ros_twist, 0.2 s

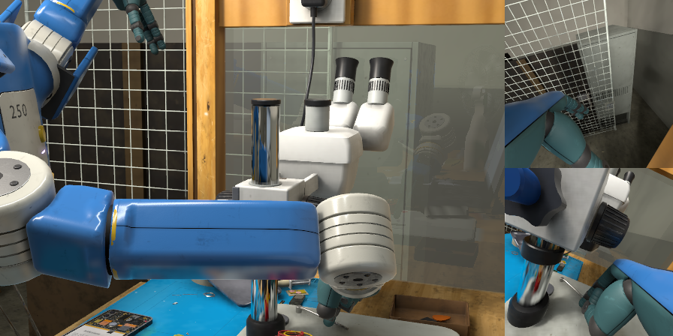R 591 -301 803, -19 38 -91, 49 84 25, 0, tips 21 44 80, 18 48 125, 6 44 74. L 305 136 1140, 41 -15 -90, -13 -99 11, 96, tips 15 12 123, 21 -106 124, 4 -106 125. Camera 503 -1034 1114, -1 99 -17, 100 1 0

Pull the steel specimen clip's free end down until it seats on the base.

right_twist: {linear: {x: -0.005, y: 0.019, z: -0.014}, angular: {x: 0.00, y: 0.00, z: 0.00}}
right_gripper: {position: 0.000}
right_thumb: {thumb_x: 0.000, thumb_y: 0.000, thumb_z: 0.000}
right_index: {index_x: 0.000, index_y: 0.000, index_z: 0.000}
right_middle: {middle_x: 0.000, middle_y: 0.000, middle_z: 0.000}
left_twist: {linear: {x: 0.000, y: 0.000, z: 0.000}, angular: {x: 0.00, y: 0.00, z: 0.00}}
left_gripper: {position: 0.096}
left_thumb: {thumb_x: 0.000, thumb_y: 0.000, thumb_z: 0.000}
left_index: {index_x: 0.000, index_y: 0.000, index_z: 0.000}
left_middle: {middle_x: 0.000, middle_y: 0.000, middle_z: 0.000}
